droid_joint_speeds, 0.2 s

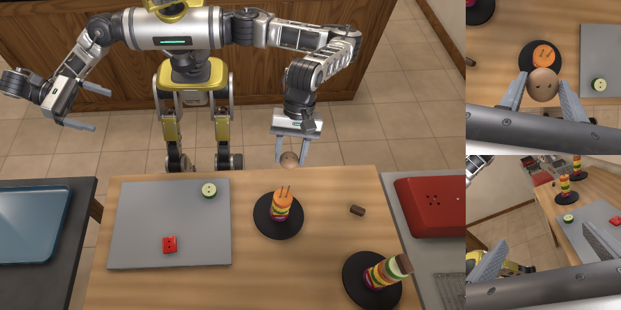R joints 26 47 9 122 -62 85 -29, 356 -175 1124, 12 93 -34, 99 -14 -4, 110. L joints 102 67 -79 102 -92 88 26, 495 326 1098, 42 -7 -90, -16 -99 0, 47. Torso joints 397. Camera 881 213 1732, -53 -3 -85, -2 100 -3

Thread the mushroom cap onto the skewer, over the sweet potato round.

[0.00, 0.00, 0.00, 0.01, 0.00, 0.00, 0.00, 0.00, -0.05, -0.25, -0.02, -0.34, -0.08, -0.06, -0.09, 0.60, 0.000]
